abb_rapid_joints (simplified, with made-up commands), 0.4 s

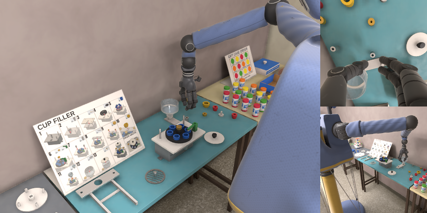R joints 99 47 -119 94 -68 5 -24, 787 -377 123, -1 0 -100, -95 32 2, 27, tips 0 -26 176, 15 24 178, -15 24 178. Torso joints 798. Base. Camera -128 696 961, 62 -59 -52, -69 -72 -1
MoveAbsJ [98.8,46.7,-118.8,94.4,-67.6,4.7,-24.3], v10, fine, tool0;
g_MoveTo 27.1;
Set_thumb [0.0,-25.7,176.1];
Set_index [15.2,24.1,178.1];
Set_middle [-15.2,23.7,177.9];
Set_torso [798.1];
Set_base [0.0,0.0,0.0];

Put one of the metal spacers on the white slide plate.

MoveAbsJ [94.8,46.1,-118.7,91.8,-64.6,2.3,-23.2], v150, fine, tool0;
g_MoveTo 26.9;
Set_index [15.2,23.7,178.0];
Set_middle [-15.2,23.6,177.9];
